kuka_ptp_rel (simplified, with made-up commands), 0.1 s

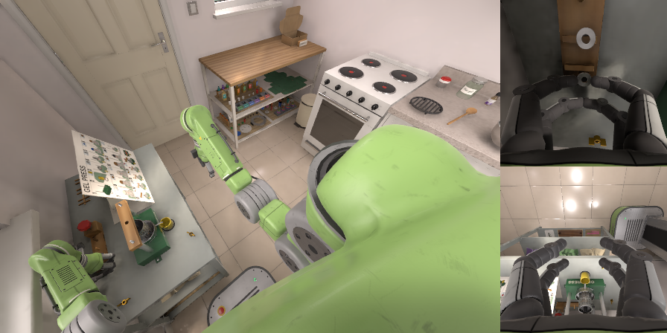R joints -1 2 62 52 111 158 -67, 545 -185 237, 0 0 -100, -100 1 0, 49, tips 18 -33 147, 18 33 147, -18 33 147, -18 -33 147. L joints 20 6 44 32 148 97 -140, 520 368 15, 0 5 -100, -3 -100 -5, 16, tips 18 16 131, 18 -15 131, -18 -6 130, -18 6 130. Torso joints 769. Base. Camera 93 -44 847, 47 -36 -81, -61 -79 0

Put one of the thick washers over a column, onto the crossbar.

R: GRIP(49.4)
L: PTP_REL {A1 -0.53, A2 -1.18, A3 2.46, A4 0.67, A5 -1.18, A6 2.65, A7 -0.75}
L: GRIP(0.6)
